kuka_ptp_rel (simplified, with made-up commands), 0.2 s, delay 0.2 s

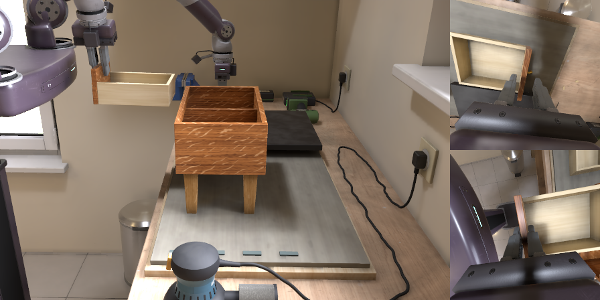R joints -43 -13 36 122 19 28 116, 239 23 323, 0 21 -98, 100 1 0, 16. L joints 20 57 23 53 0 47 -21, 546 370 151, 0 0 -100, 1 100 0, 36. Torso joints 913. Base. Camera 558 -1119 589, 0 92 -39, 100 1 1

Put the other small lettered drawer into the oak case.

R: PTP_REL {A1 0.20, A2 1.02, A3 8.17, A4 -4.54, A5 8.38, A6 -3.93, A7 -8.64}
R: GRIP(0.4)
L: PTP_REL {A1 0.00, A2 -0.13, A3 0.08, A4 0.12, A5 0.00, A6 -0.09, A7 0.00}
